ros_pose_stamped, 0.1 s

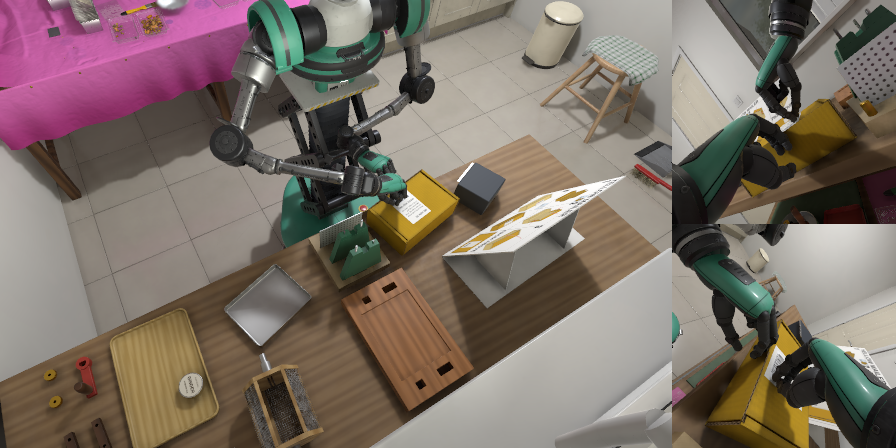R 446 -44 891, 27 24 -93, -23 96 18, 0, tips 15 44 121, 25 49 125, 5 50 125, -10 41 60, -22 40 55. L 377 -18 845, 70 15 -70, -68 -15 -71, 18, tips 15 -30 124, 23 -63 125, 6 -63 124, -10 -40 66, -22 -39 59. Base. Camera 969 -571 1883, -46 29 -84, 49 87 3
right_pose: {position: {x: 0.4455, y: -0.0440, z: 0.8912}, orientation: {x: -0.101, y: 0.977, z: 0.107, w: 0.151}}
right_gripper: {position: 0.0000}
right_thumb: {thumb_x: 0.0146, thumb_y: 0.0436, thumb_z: 0.1214}
right_index: {index_x: 0.0247, index_y: 0.0491, index_z: 0.1248}
right_middle: {middle_x: 0.0047, middle_y: 0.0499, middle_z: 0.1252}
right_ring: {ring_x: -0.0100, ring_y: 0.0414, ring_z: 0.0600}
right_little: {little_x: -0.0217, little_y: 0.0397, little_z: 0.0548}
left_pose: {position: {x: 0.3767, y: -0.0181, z: 0.8454}, orientation: {x: -0.719, y: 0.577, z: -0.244, w: 0.301}}
left_gripper: {position: 0.0182}
left_thumb: {thumb_x: 0.0153, thumb_y: -0.0297, thumb_z: 0.1245}
left_index: {index_x: 0.0232, index_y: -0.0629, index_z: 0.1249}
left_middle: {middle_x: 0.0062, middle_y: -0.0630, middle_z: 0.1245}
left_ring: {ring_x: -0.0096, ring_y: -0.0401, ring_z: 0.0658}
left_little: {little_x: -0.0216, little_y: -0.0393, little_z: 0.0593}
base: {forward: 0.0000, left: 0.0000, turn_left: 0.000}

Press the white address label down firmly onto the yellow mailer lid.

right_pose: {position: {x: 0.4440, y: -0.0438, z: 0.8882}, orientation: {x: -0.102, y: 0.978, z: 0.107, w: 0.148}}
right_thumb: {thumb_x: 0.0145, thumb_y: 0.0427, thumb_z: 0.1217}
right_index: {index_x: 0.0253, index_y: 0.0502, index_z: 0.1252}
right_middle: {middle_x: 0.0050, middle_y: 0.0497, middle_z: 0.1253}
right_ring: {ring_x: -0.0101, ring_y: 0.0414, ring_z: 0.0599}
right_little: {little_x: -0.0211, little_y: 0.0403, little_z: 0.0546}
left_pose: {position: {x: 0.3773, y: -0.0181, z: 0.8452}, orientation: {x: -0.719, y: 0.577, z: -0.244, w: 0.300}}
left_gripper: {position: 0.0184}
left_thumb: {thumb_x: 0.0152, thumb_y: -0.0296, thumb_z: 0.1244}
left_middle: {middle_x: 0.0063, middle_y: -0.0635, middle_z: 0.1245}
left_ring: {ring_x: -0.0096, ring_y: -0.0401, ring_z: 0.0659}
left_little: {little_x: -0.0211, little_y: -0.0394, little_z: 0.0584}
